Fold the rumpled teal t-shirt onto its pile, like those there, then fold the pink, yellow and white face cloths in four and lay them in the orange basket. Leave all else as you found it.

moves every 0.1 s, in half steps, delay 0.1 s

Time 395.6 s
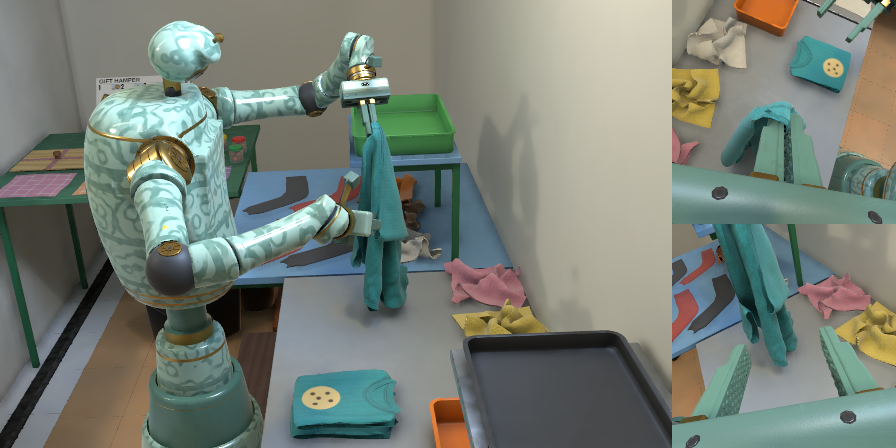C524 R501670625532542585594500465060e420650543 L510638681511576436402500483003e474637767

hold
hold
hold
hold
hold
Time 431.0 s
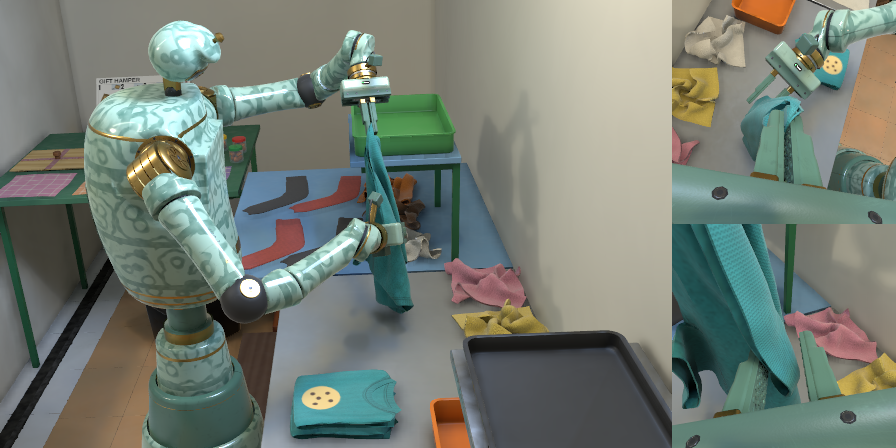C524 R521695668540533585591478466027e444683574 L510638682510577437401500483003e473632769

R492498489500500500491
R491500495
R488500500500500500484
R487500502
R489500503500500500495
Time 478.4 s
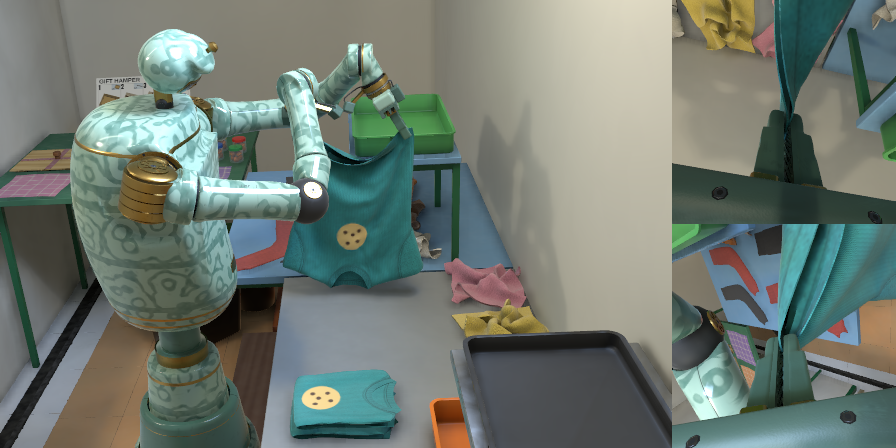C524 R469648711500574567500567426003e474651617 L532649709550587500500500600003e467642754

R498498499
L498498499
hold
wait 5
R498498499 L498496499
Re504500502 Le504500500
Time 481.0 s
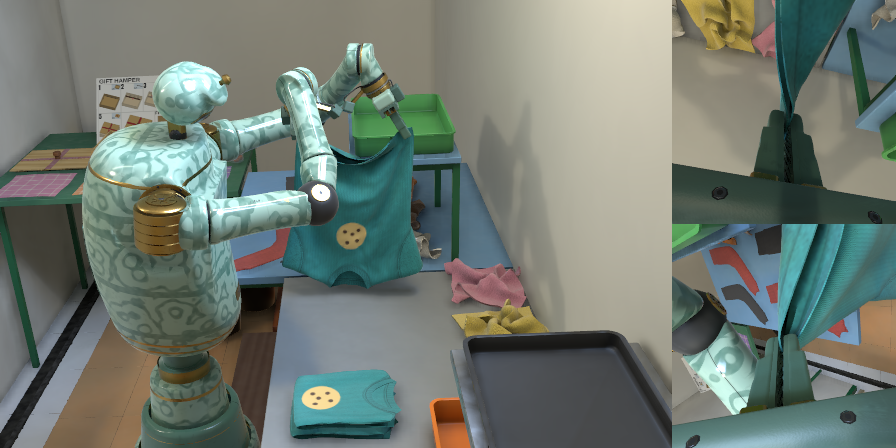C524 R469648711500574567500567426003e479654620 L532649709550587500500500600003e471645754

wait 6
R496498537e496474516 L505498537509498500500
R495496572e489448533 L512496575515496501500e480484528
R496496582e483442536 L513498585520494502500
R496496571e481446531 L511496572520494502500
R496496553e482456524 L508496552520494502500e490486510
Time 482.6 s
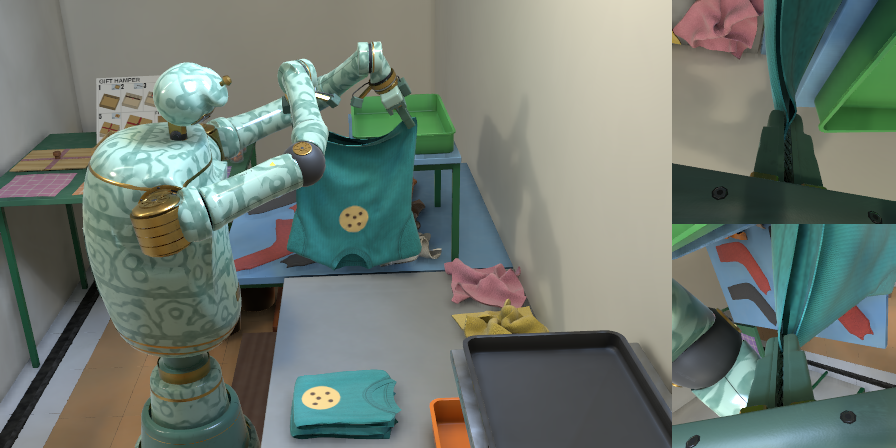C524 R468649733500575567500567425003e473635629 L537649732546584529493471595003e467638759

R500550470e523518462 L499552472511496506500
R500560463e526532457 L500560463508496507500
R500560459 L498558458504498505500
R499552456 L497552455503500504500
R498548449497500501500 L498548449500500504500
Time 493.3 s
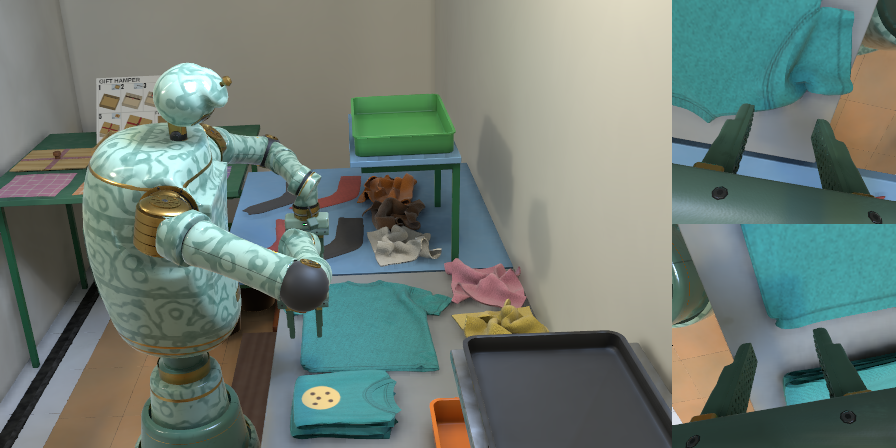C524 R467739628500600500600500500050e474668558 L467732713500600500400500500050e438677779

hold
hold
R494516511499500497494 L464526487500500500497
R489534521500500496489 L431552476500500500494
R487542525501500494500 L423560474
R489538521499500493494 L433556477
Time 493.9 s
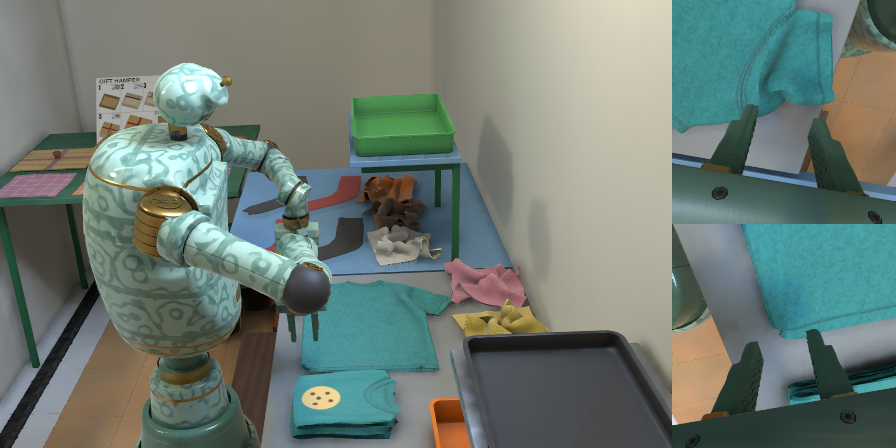C524 R466744631502600500600498500039e474671560 L458740710500600500400500500044e437680778

R492536514499500493500 L449552481
R495534509501500494500 L466546488
R497532505 L481540492
R499530502 L492536498500500500497
R499528502 L496534500
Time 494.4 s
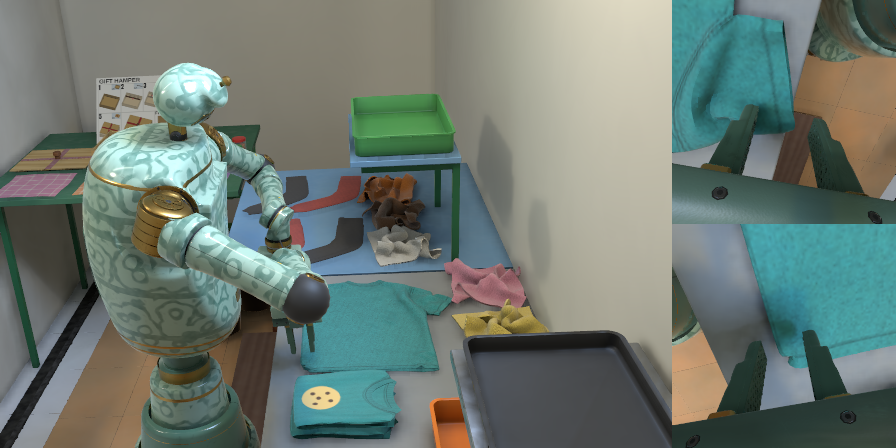C524 R464753634506600500600494500033e474679565 L448752706500600500400500500044e432689776

R500528500 L498532499
R497526501 L498526499
R500522500 L498522499
R498512499 L500512500
hold
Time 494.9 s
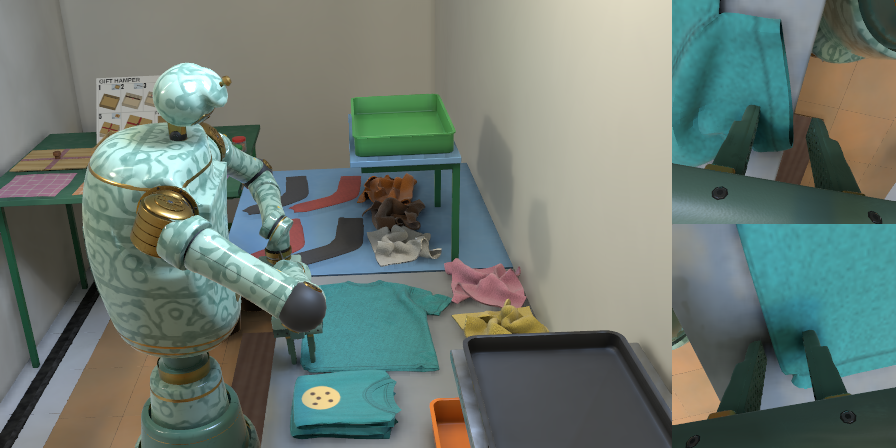C524 R464760635506600500600494500033e472684566 L448758706501600500400501500041e430692775

hold
L497510501
R500502500
R502504501
R502508501498500499495 L498508499501502503494
L500508500
L500508500500500504500
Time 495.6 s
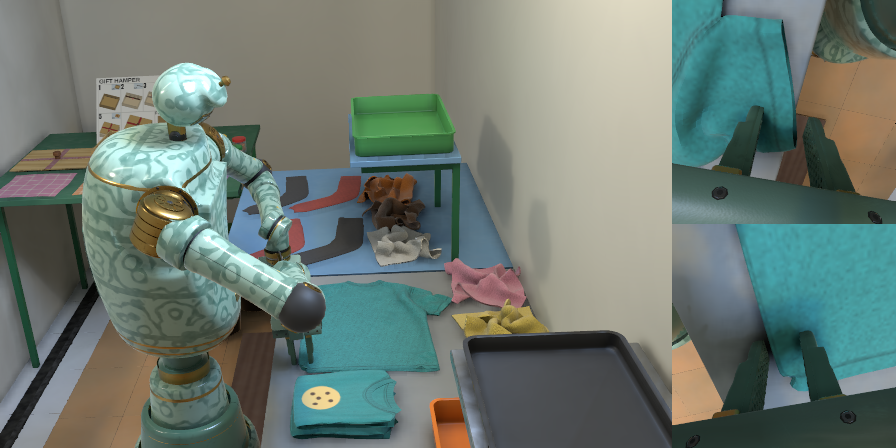C524 R463760635506600500600494500028e472684566 L448759706502600500400502500036e430692775

R507508499501500498500
R507508499501500498494 L500508500501500503493
R509508500 L502508501
R512506500501500498492 L502508501498500504490
R513506500 L504508500498500504490
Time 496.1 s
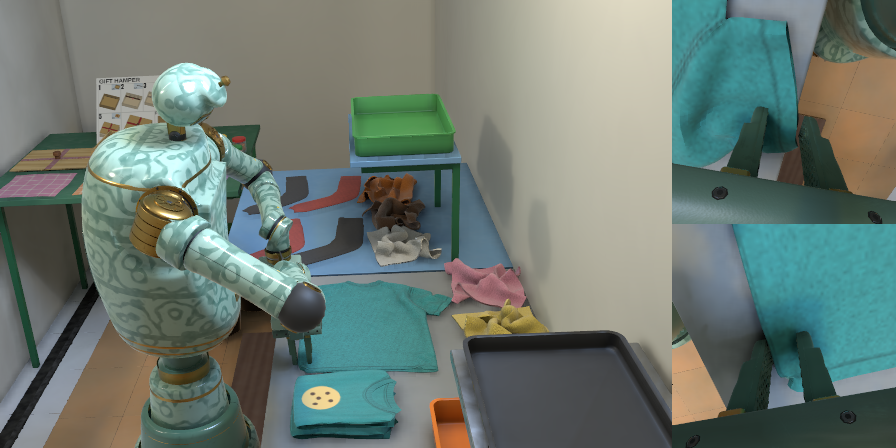C524 R464760635506600500600494500015e472684566 L448758706502600500400502500019e431693775

R507506499501500498496 L506508501501500503495
R507506499 L508508502
R507508499500500500496 L508508502501500503495
R507508499 L508508502
R507508499500500500495 L506510501500500500495
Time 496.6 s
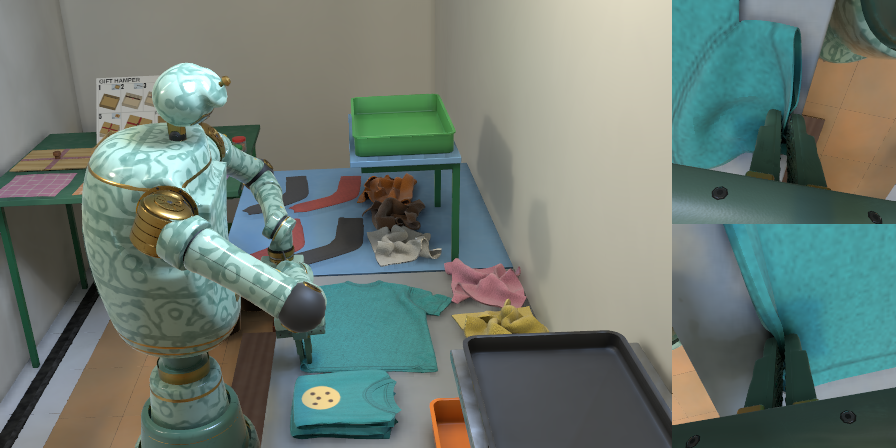C524 R466760635507600501600493500005e472684566 L450758706500600500400500501007e431692774

L506510501
hold
hold
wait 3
Le487514495
Le470528493
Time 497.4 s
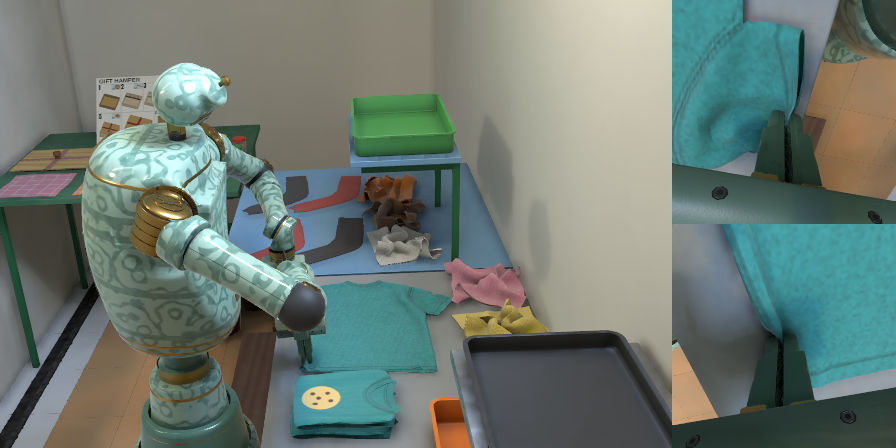C524 R466760635507600501600493500003e472684565 L450758706501600500400501501003e431693774

L503508499e460536490
Le456540485
Le452540483
L500510500e450542479
L500510500499498502500e448542474
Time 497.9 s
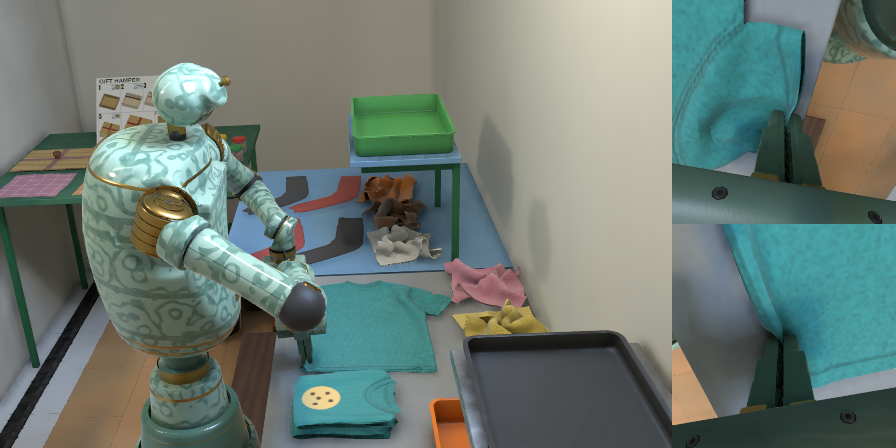C524 R466760635507600501600493500003e472684565 L451758706501600500400501501003e422700772

Le451538473
hold
hold
hold
hold
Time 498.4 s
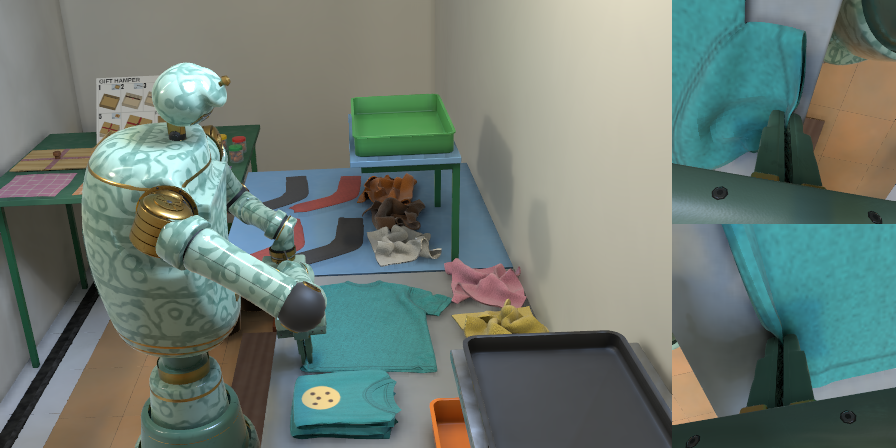C524 R466760635507600501600493500003e472684565 L451758706501600500400501500003e414707768

R503494499498500504500 L502484496501500503500
R505480498498500508500 L507460495500500504500
R507472499500500509500 L515448494499500506500
R507470499501500510500 L519448494501500507500
R507474499500500516500 L531450494
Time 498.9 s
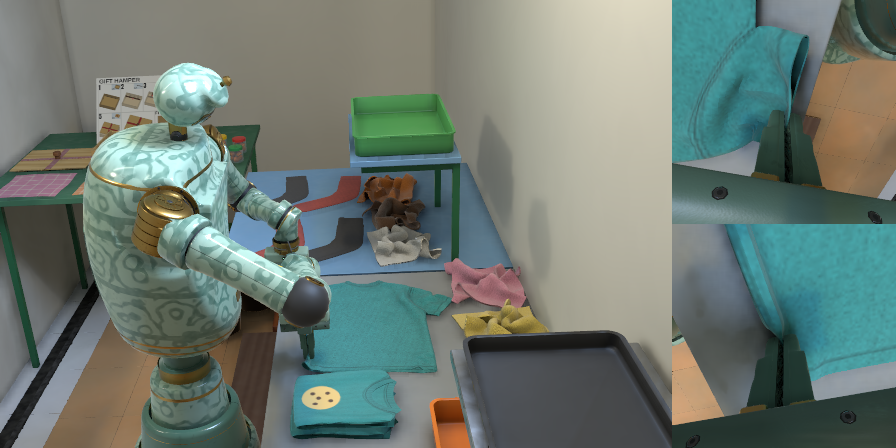C524 R467756634502600500600498500002e473681565 L453750705498600499400498500003e419705768

R513478500499500522500 L544454494500500504500e559486491
R521480500500500525500 L559456496499500506500e564482487
R525482500500500525500 L571460495499500506500e568478485
R527486501500500525500 L575468496500500504500e565480481
R524490502501500523500 L571478495501500503500e553486479
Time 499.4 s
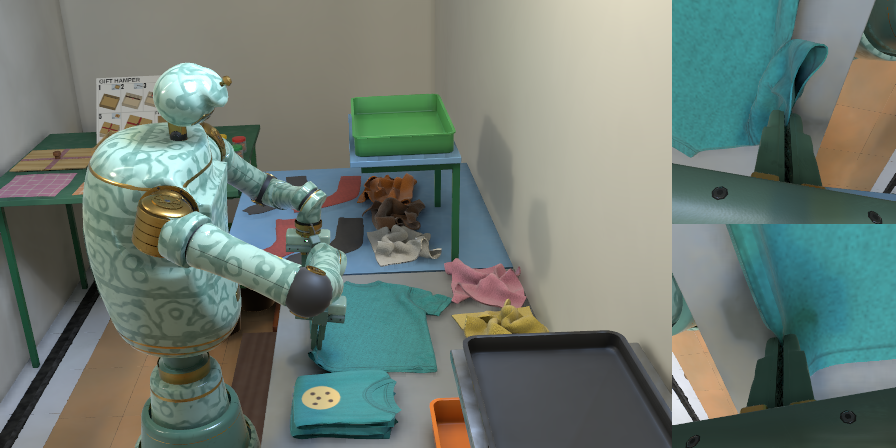C524 R472750634481598500598519500002e475676565 L468739704493600500400493500003e436701766

R516494500501500514500 L545488497e531492485
L516496500500500500500e508498493
hold
hold
hold
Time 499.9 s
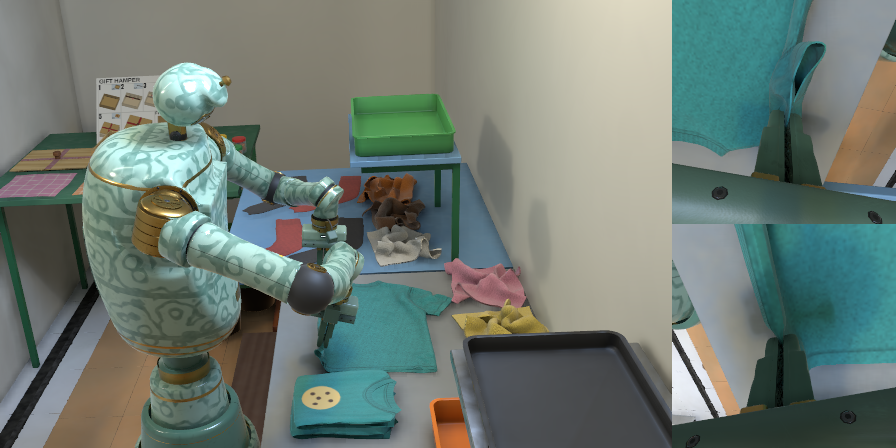C524 R475749634473596500596527500002e476675566 L475737704492600500400492500003e443699762

R500500500
hold
hold
R512500500500500512500 L529504497500500504500
R523502499500500521500 L561510497500500509500
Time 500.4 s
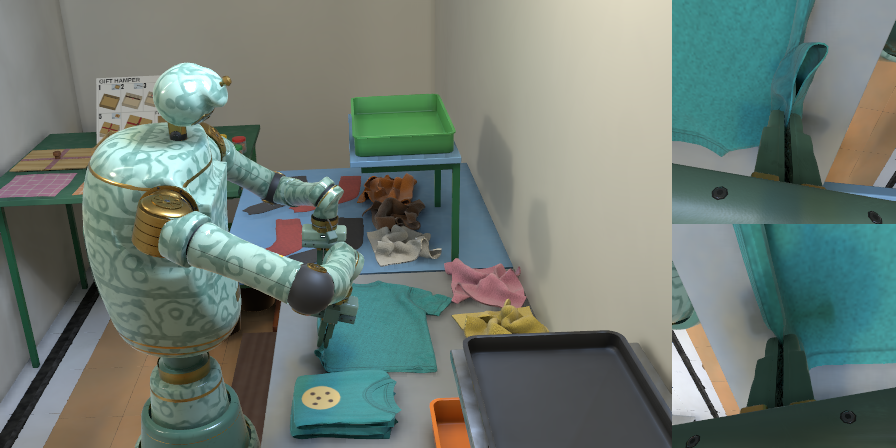C524 R475749634472596500596528501002e476675566 L476737704491600500400491500003e443699762

R530504500500500525500 L575518496500500512500
R530506500500500525500 L575524496500500512500e536512451
R525506500500500525500 L568526496500500509500e534512450
R522508501501500523500 L561528497501500507500e534500459
R521508500499500518500 L553528499501500507500e530496462
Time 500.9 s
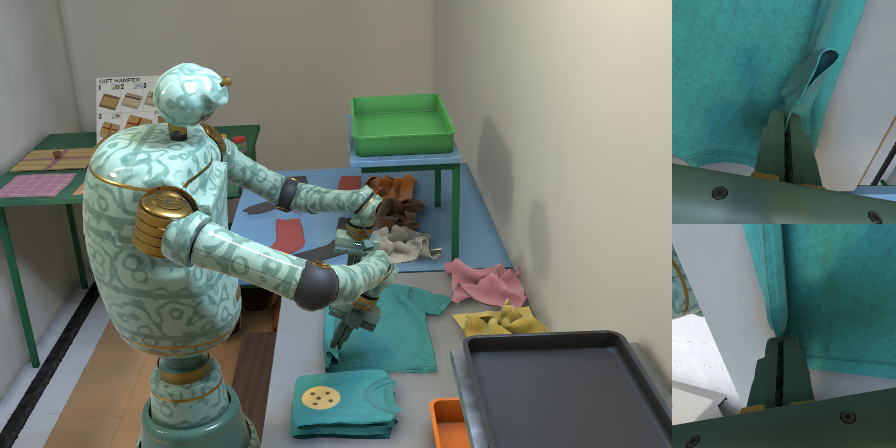C524 R483751635448586500586552501002e478678576 L497744702479598500402479500003e455699750

R521510500500500513500 L547528498501500507500
R516512500500500512500 L541528500501500507500
R514514499500500512500 L537528500501500507500
R513516500500500513500 L530532498501500507500
R511514501499500511500 L523530499501500507500
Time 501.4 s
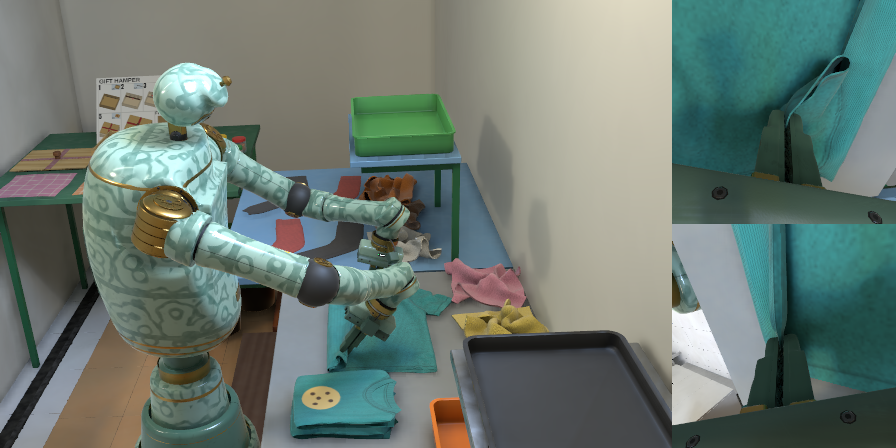C524 R488754634439579500579561501002e478680583 L507751702472596500404472500003e460699740

R504508500499500506500 L513518500
hold
R498500499
hold
hold
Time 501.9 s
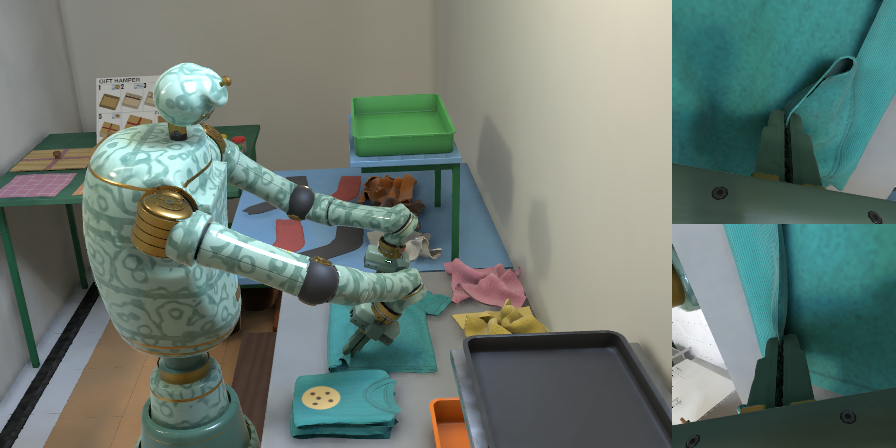C524 R489756635436576500576564500002e478682589 L509754702469595500405469500003e462700735

hold
R500498500500500500511 L500500500500500500511
R502498501500500500525 L502500501500500500525
R504498500 L503500499
R507496499501500498503 L507498499500502500503
R518490501501500489500 L514488499497506496500
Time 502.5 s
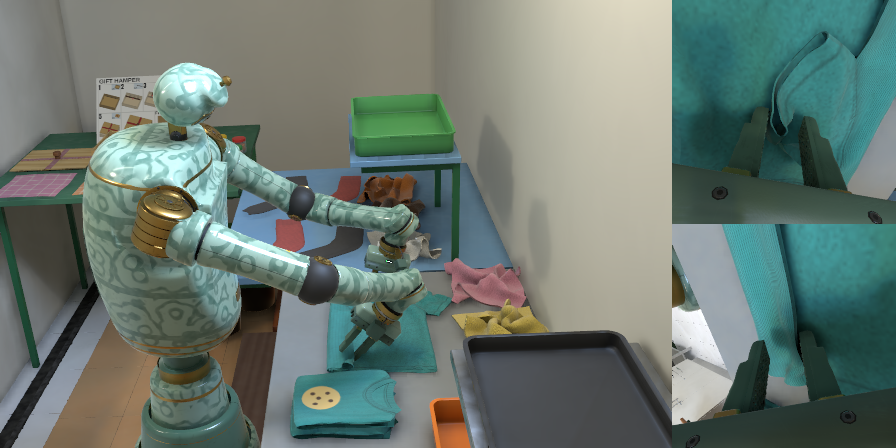C524 R490756635436576500576564500027e478682589 L510755702469595500405469500028e463700734

R530484500499500481503 L524478497498508492500
R539476499499500477500 L534470496497510489500
R548472499500500475500 L540466494497512489500
R556474498501500473500 L541470493499516486500
R557478499501500469500 L539476492499522481503
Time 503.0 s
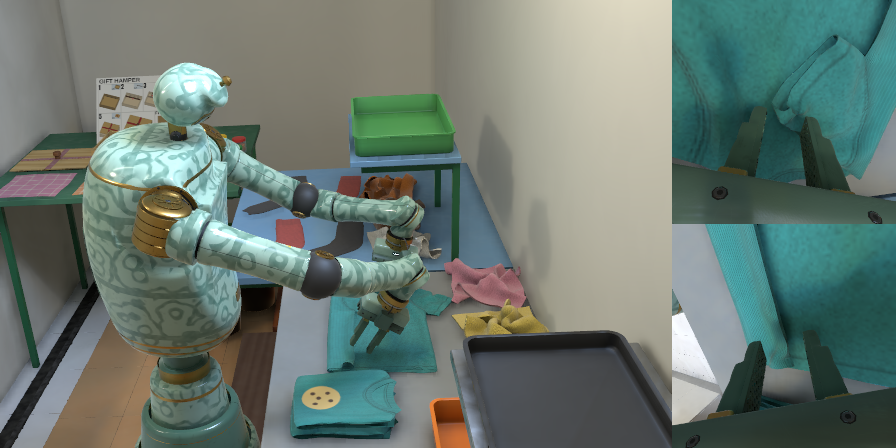C524 R500750634451587500587549500033e480676585 L518748701477597500403477510031e467696732

R561480497499502465500 L536480492498524478500
R566478495500502463500 L537480491496524477500
R574478495500500463500 L537482491497522476500
R576478494501500464500 L536484488499522477500e497508494
R582480492501500464500e505480498 L536486488499524477500
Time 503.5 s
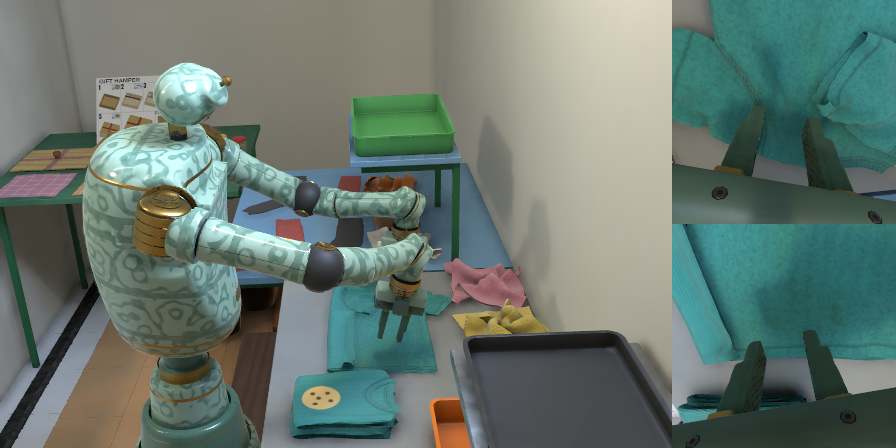C524 R516746634478597500597522500033e481671583 L528743699494600501404494529034e467695731

R580480491500500466500 L533488486498522478500
R551486494498500478500 L521494491498514487500
hold
hold
hold
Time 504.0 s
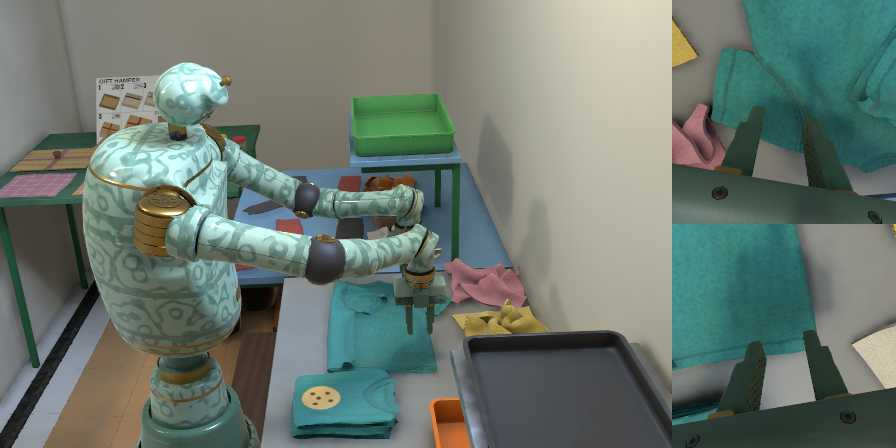C524 R531742632499600500600501500033e482668583 L534741697508600500410508543034e467696730

hold
hold
L497498501
hold
L497500501
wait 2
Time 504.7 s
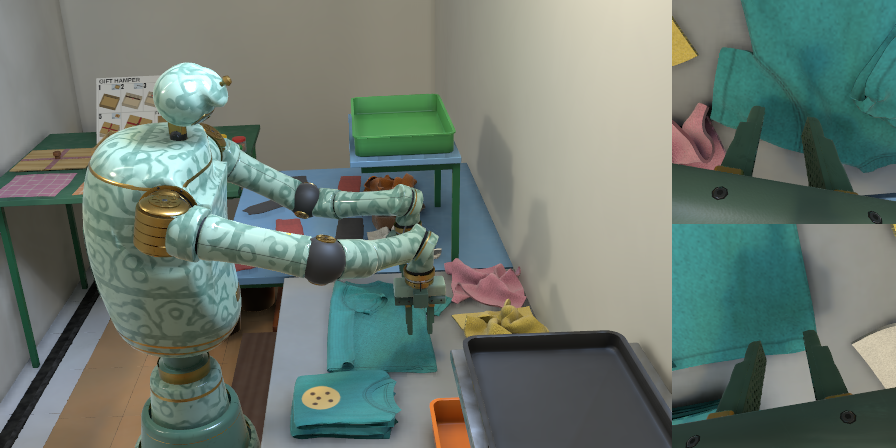C524 R531742632500600500600500500033e482668583 L534741697508600500410508543034e467696730

hold
R500498500 L498496499
Re503502495 Le501506503
R499496502e505504491 Le503514506
Re507508488 L500498500e505518507
Re508510486 Le510520508
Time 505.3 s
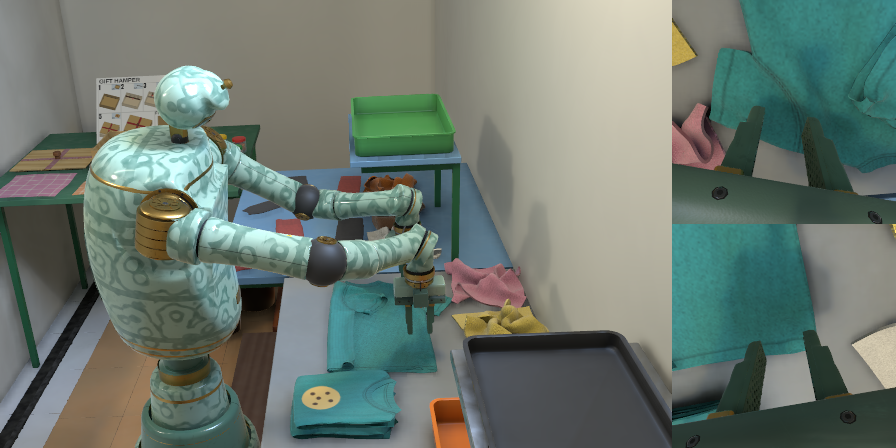C524 R531742632500600500600500500033e482669582 L534741697508600500410508543034e467698731

Re509512484 Le511524508
Re511514483 Le512526511
Re511514483 Le516528513
Re511516483 Le517528514
Re513518484 Le519526515
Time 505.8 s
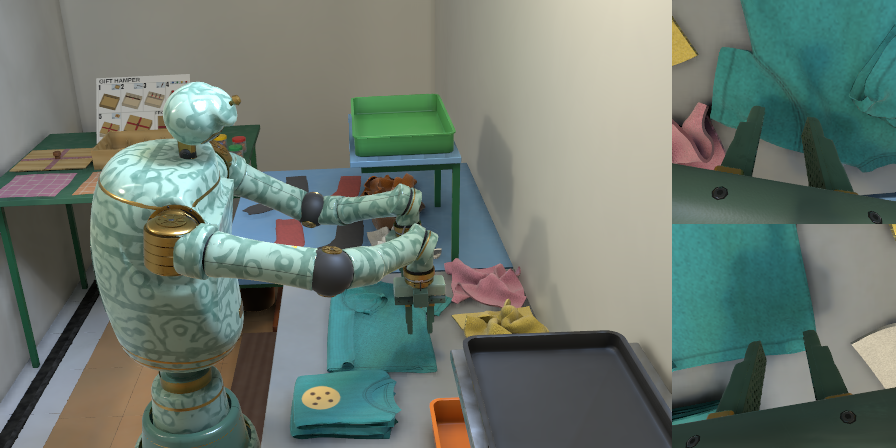C524 R531742632500600500600500500033e485672578 L534741697509600500410508543034e470704733

R497496501e513518484 Le521524516
Re513516484 Le521522516
R497500501e511516488 Le521518516
Re510516490 Le518512517
Re509514491 Le516510516
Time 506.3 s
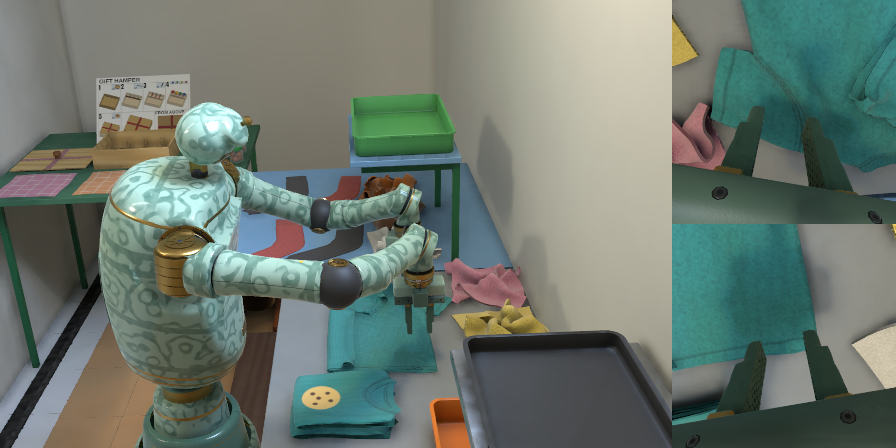C524 R531742632500600500600500500033e489677574 L534741697509600500410508543034e476711738

Re508510493 Le514508512
Re507508495 L499500502e510506510
R500500500 L500502500e506504506
hold
L498500499
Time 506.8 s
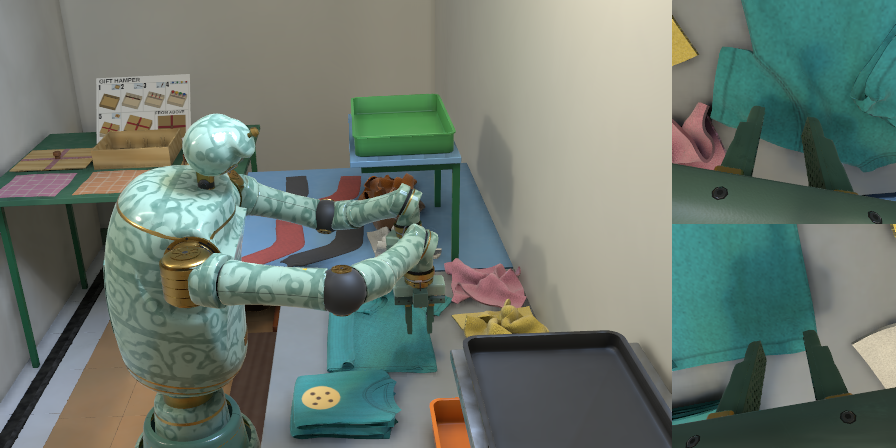C524 R532742632500600500600500500033e491680573 L534741697509600500410508543034e479713741

R497500501
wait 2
R510514490501500503500 L527514492500502504500e513494475
R521528482502500505497 L556530485502506508500e526490444
R526536478502500505500 L565536481501508510500
R522534480500500504500 L555534482501508510500
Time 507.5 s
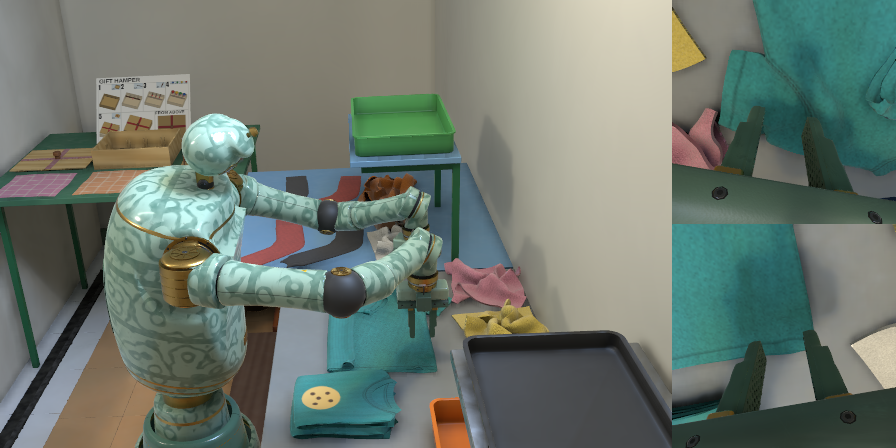C524 R534745631497600500600503500031e491682573 L540744695505600500411504545034e482711735

R514528487500500504500 L538530489502506508500
R509528491500500504500 L524528493503506506500
R506528494 L515528497503504504500
R502528496 L510528499502502501500
R501524498 L504524500
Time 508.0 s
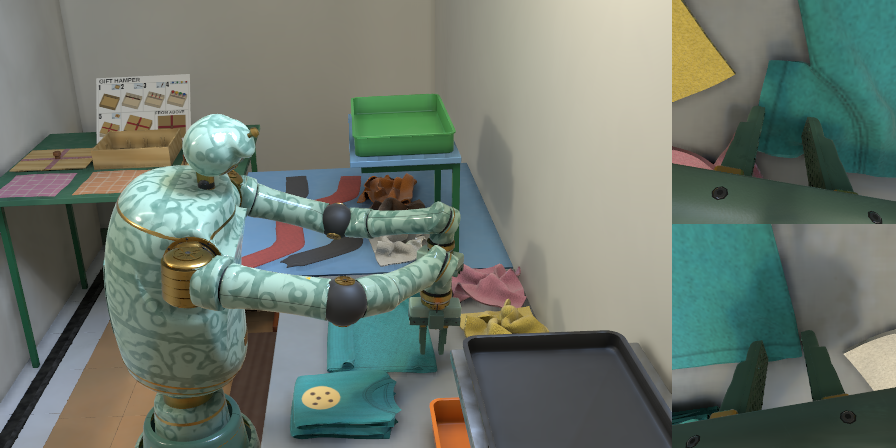C524 R538754627493600501600507500030e491688576 L550754692496600502413495549034e487708719

R501524498 L502522501502500501500
R501522498 L502520501
R501522498 L501518498502500501497
R500512500500500500500 L500510500
hold
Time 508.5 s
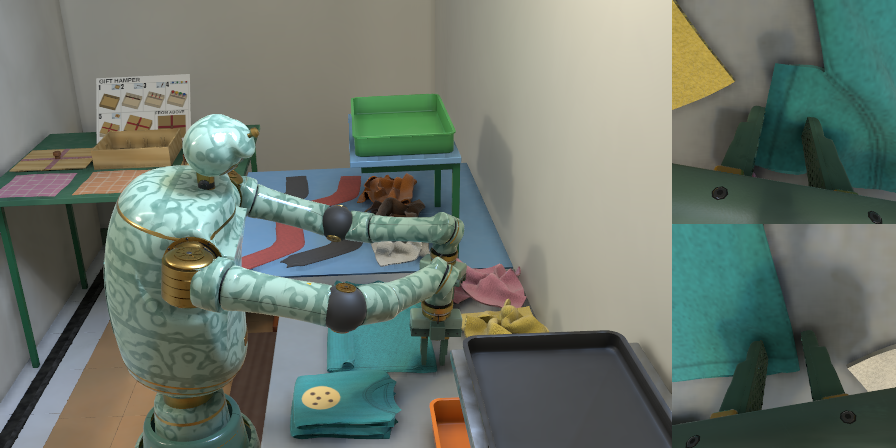C524 R538760627493600501600507500030e491692577 L551759692495600503413494550031e487708717

hold
R500500500
L497504501
L497504501500500500503
L497504501500500500503
L497504501500500500497
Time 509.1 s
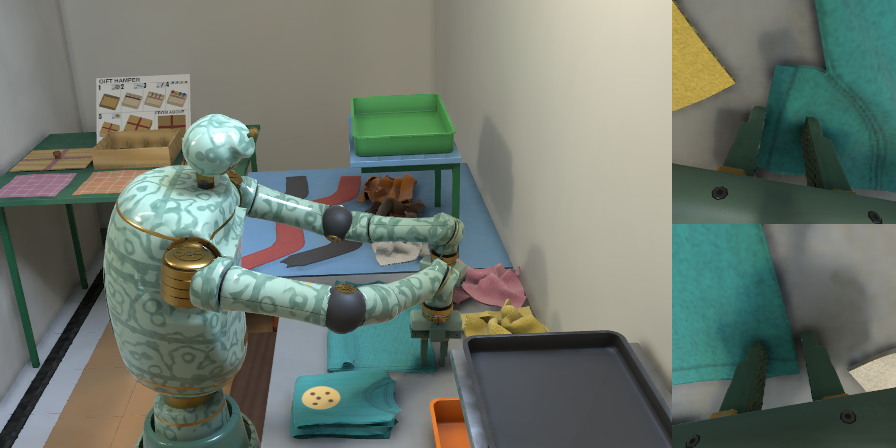C524 R538761627493600500600507500030e491692577 L551759692495600503413494550033e487708717

hold
hold
hold
R500502500
R500506500500500500494 L499504502502500501496
R497504501
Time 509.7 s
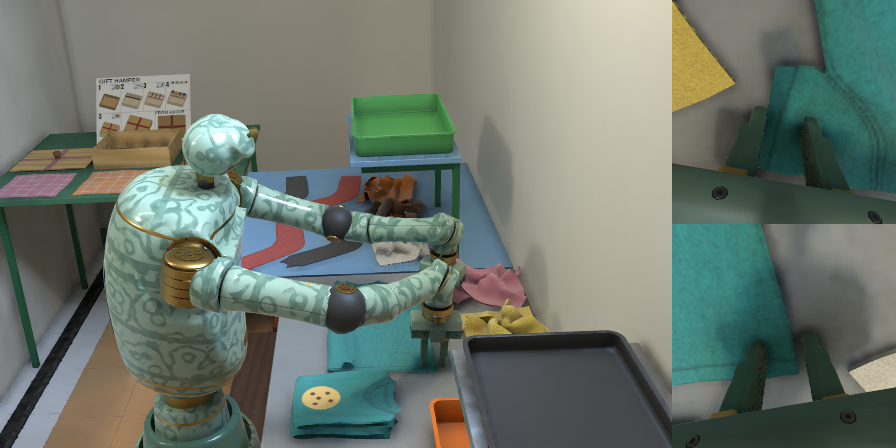C524 R538761627493600501600507500028e491692577 L551759692496600503413495550026e487708717

R497504501500500500494 L497504501499500502494
R496504500 L496504503
R496504500500500500495 L494504503500500500495
R494504499 L493504505502500501500
R494504499500500500496 L493504505502500501494
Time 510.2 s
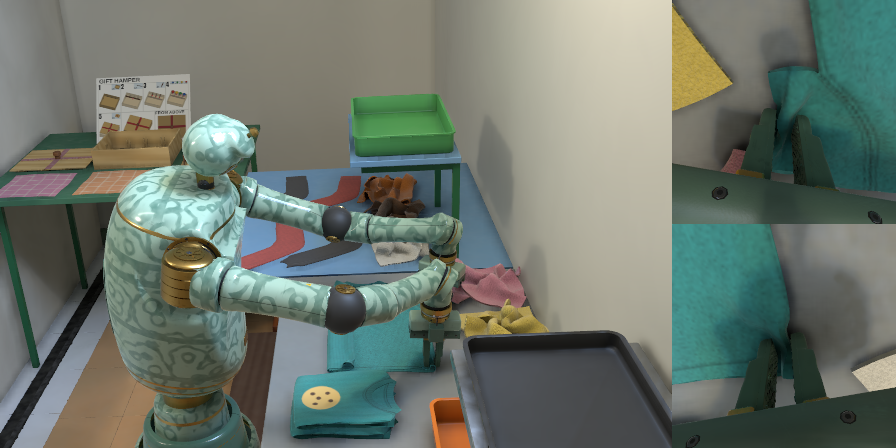C524 R537761627493600501600507500014e490692576 L550759692496600503414495550016e486709718

R494504499 L494504503
R493506501500500500497 L494504503499500502497
R493506501 L494504503
L494504503500500500503
R496506500
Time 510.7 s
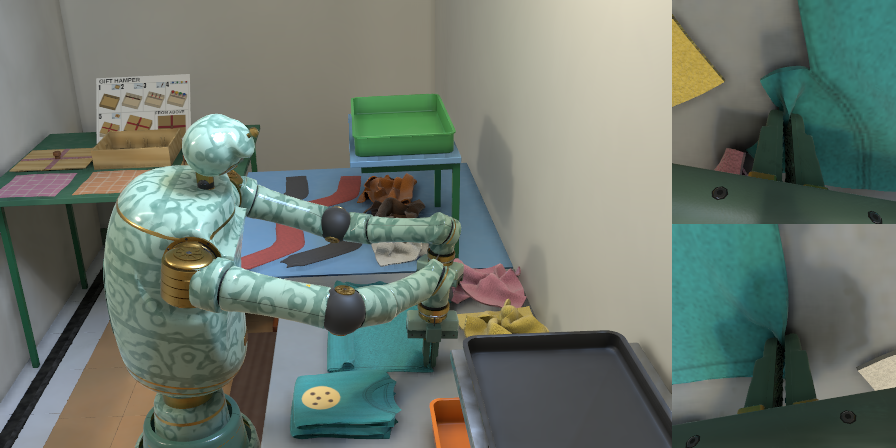C524 R536761627493600501600507500005e490692575 L549759693495600503414494550005e486710719

hold
L499504502501498503497
R498506499499500502495
L497504501500500500500
R496506500
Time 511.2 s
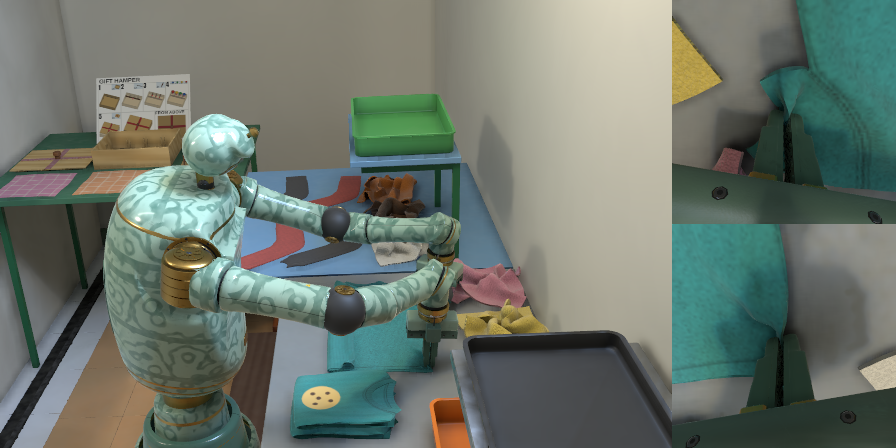C524 R536761627493600500600507500003e490692575 L549759693495600503413494550004e486710719

hold
hold
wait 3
R496492498500500496500 L495482502498496499500
R494478499499500493500 L490462501496492495500
R491470500500500491500 L484452500495490493500
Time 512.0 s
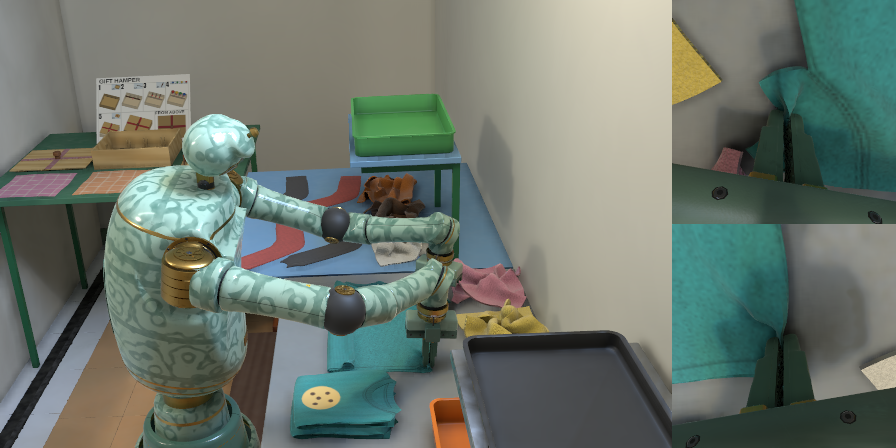C524 R536760627494600500600506500003e490692574 L549758693496600503413495549004e485710720

R487470502501500489500 L478454499495488493500
R487474500500500484500 L471458498496482491500
R484476500500500479500 L462460500497476489500
R477480501499500477500 L447462501498472487500
R470480500500500475500 L436466501498472487500
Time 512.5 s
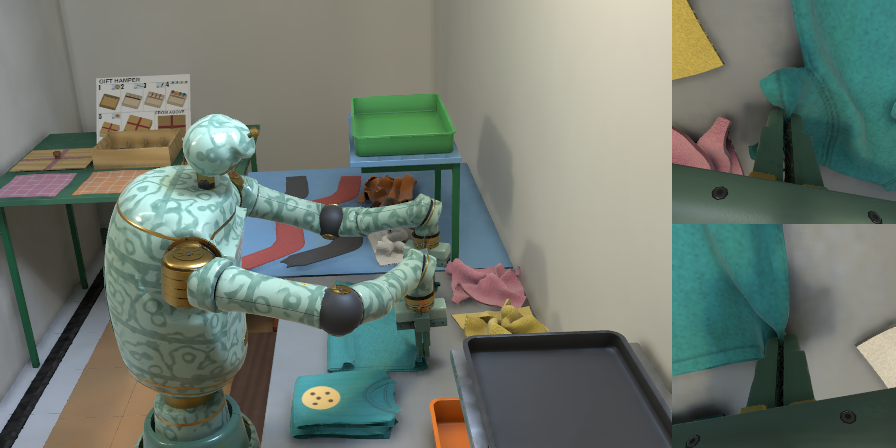C524 R533753627508600500600492500003e488687567 L542746693506600499407506536004e482712732

R469484499500500475500 L429474500496472486500
R469490499499500477500 L431484501496472486500
R468496501499500477500 L433496502495472488500
R470500502499500477500e493496485 L436504501493472487500e470512543
R470504502500500475500 L436512501493472487500e466520536
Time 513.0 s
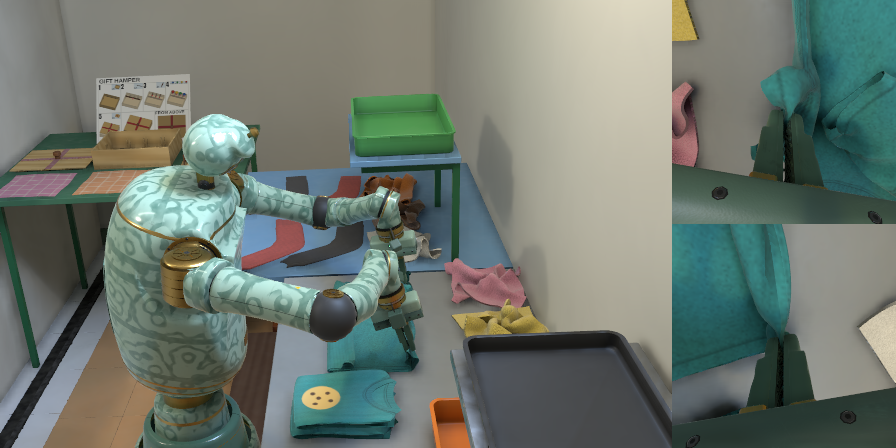C524 R524750627532595500595468500003e485685558 L523741694521598499403521509004e474714750

R470506502500500475500 L437516502493472487500e467520532
R469508499499500477500 L443520501492472486500
R470510500499500477500 L445524500492472486500
R472512501499500477500 L450526500493476487500
R473516499500500479500 L452530501494480490500
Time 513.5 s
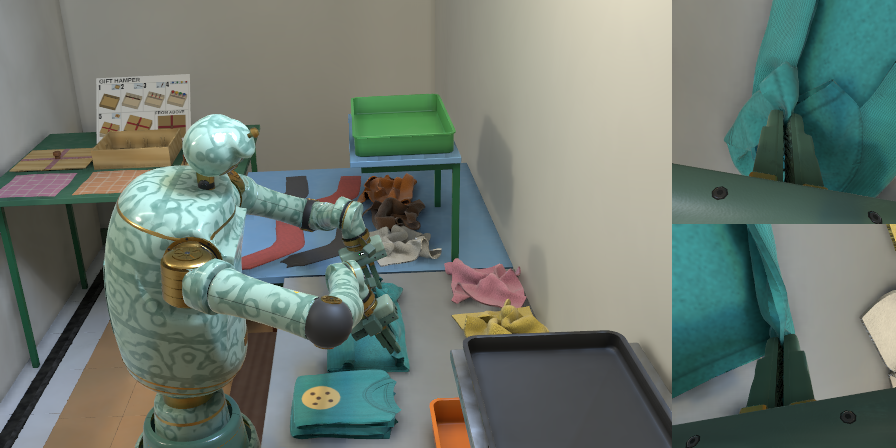C524 R517751627551586501586449500003e484687556 L509745694533594499407533485004e466718757

R475520500499500481500 L457534499493482492500
R478522499498502483500 L463536500495484493500
R486516501500500488500 L479522500497490494500
R495506502500500496500 L491508500
R498500499
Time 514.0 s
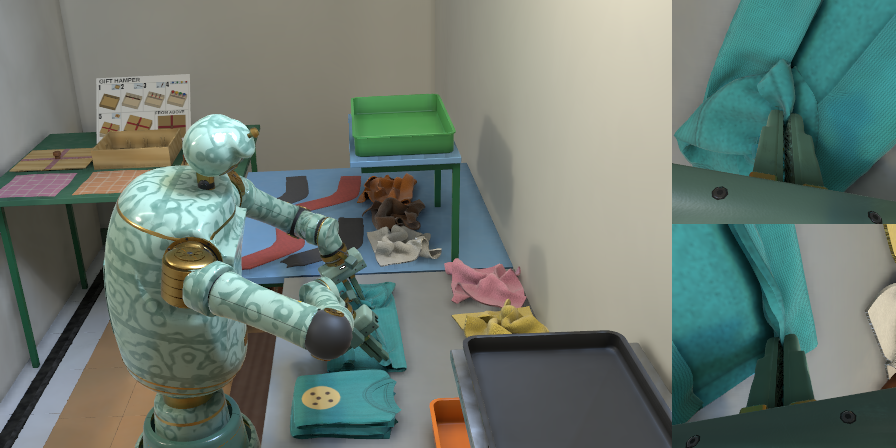C524 R511756627564577500577436500003e483694557 L499753694541591500413539469004e458724760

hold
hold
hold
L502498501
hold
hold
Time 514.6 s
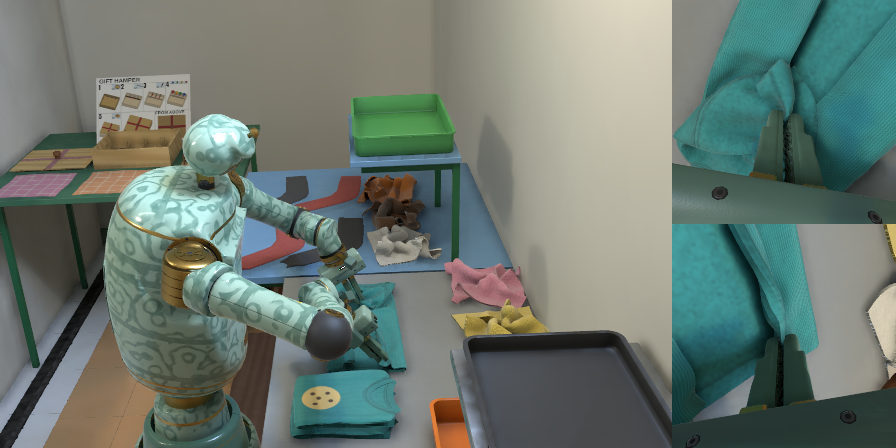C524 R511756627564577500577436500003e483694557 L499753694541591500413539469004e458724760

hold
R498500499500500500511 L498498499500500500510
R496500500500500500525 L496500500500500500524
R491498500 L493500501
R488496500500500500503 L488498500499500502526
R477490501502504508500 L479488500502504508500
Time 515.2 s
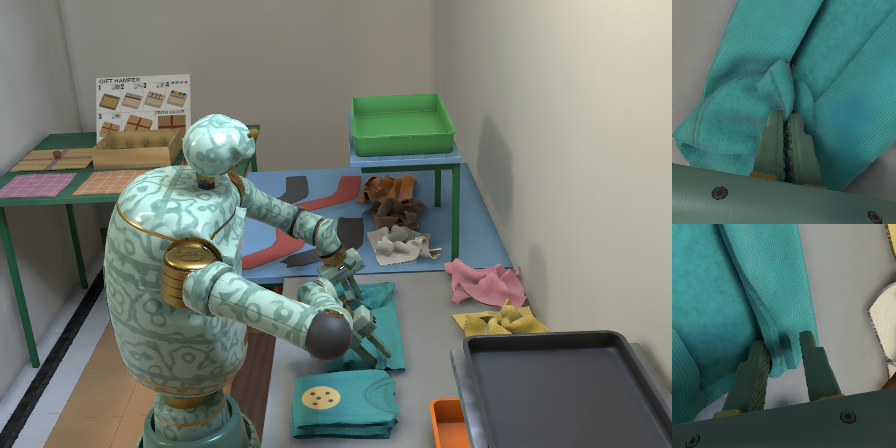C524 R510756627564577500577436500031e483694557 L498753694541591500413539469004e458724760

R465482501506508519500 L472478501504510514523
R459476500508508523500 L470468502504512518500
R456472501508510523500 L470464500506514519500
R462474500510518519500 L481466497505520516500e526466498
R467480498510526515503 L493472496505526512500e518478496
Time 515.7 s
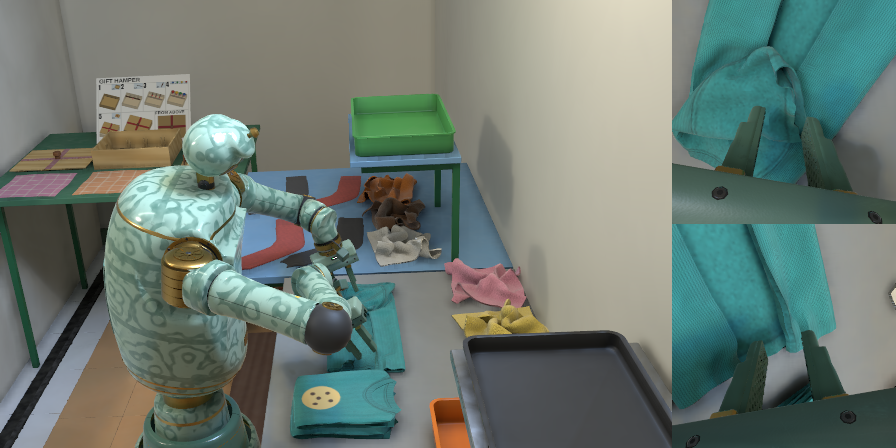C524 R500750627551586500586450490031e483690556 L491746694529596500406528480033e464716761

R470482497511528513500 L498476495506528510500e517482493
R471480498511528513500 L500476491507528508500
R474482497512528511500 L500476487505528507500
R474484497512530511500 L503480486504528509500
R474484497511530513500 L507480483504528509500
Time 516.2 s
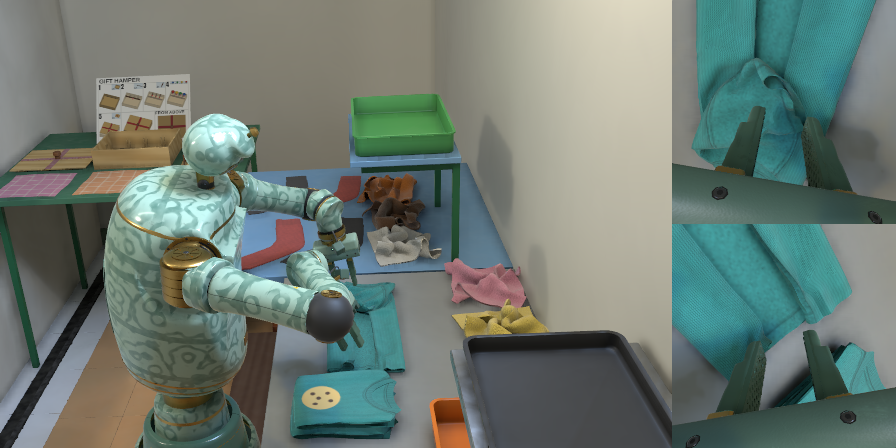C524 R493745626541591498584462463034e484684557 L491740691520598498402520506033e469711759

R477484496511528513500 L512480482505528507500
R480486496512528511500 L516484479505528507500e528474479
R482488495512528511500 L520486477505528507503
R484490496514528512500 L527486476505528507500
R488492498512526511500 L530488475505526507500e527478471
